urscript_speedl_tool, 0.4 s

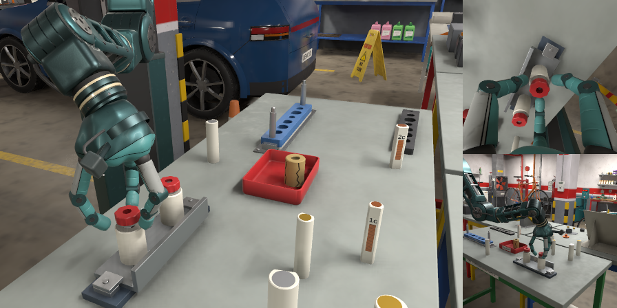R -151 296 448, -1 100 0, -88 -1 48, 46, tips 0 -31 152, 27 16 152, -27 15 152. Base. Camera 1246, -1 42 91, 100 2 0

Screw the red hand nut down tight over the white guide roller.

speedl(in_tool([0.002, 0.000, -0.001, 0.00, 0.01, -1.79]), a=5)
rq_move(192)
set_thumb([0.000, 0.012, 0.000])
set_index([-0.013, -0.006, 0.000])
set_middle([0.007, -0.006, 0.000])
set_base([0.000, 0.000, 0.000])
